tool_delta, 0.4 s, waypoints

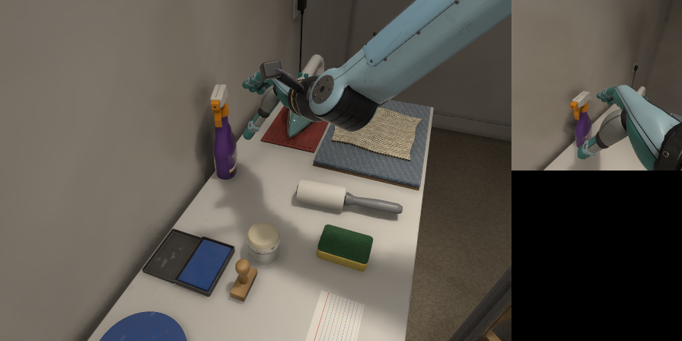R -23 384 630, -62 74 27, 2 -33 95, 96, tips 15 -13 123, 21 106 124, 4 107 125, -13 107 122, -28 104 102. Camera 608, -2 65 76, 100 3 0

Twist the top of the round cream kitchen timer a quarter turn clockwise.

R490452491512489465500t500500499i500500500m500500500r500499500l500501500
